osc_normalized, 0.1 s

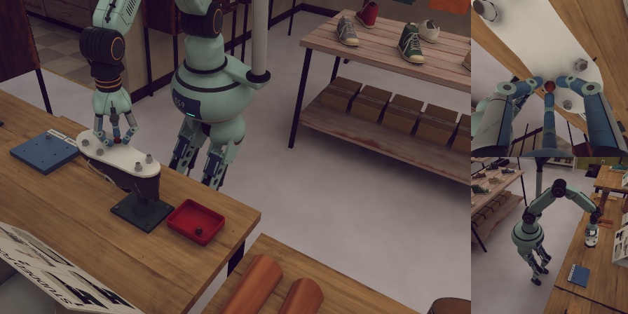R 489 178 973, 0 0 -100, 47 -88 0, 26, tips 0 -21 147, 19 11 146, -18 10 147. Base. Camera 946 901 1561, -64 -47 -61, -63 77 6

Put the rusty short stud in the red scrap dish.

[0.000, 0.000, 0.000, -0.005, -0.001, -0.362, 0.72, 0.000, 0.030, 0.000, -0.026, -0.013, 0.000, 0.035, -0.020, -0.006, 0.000, 0.000, 0.000]
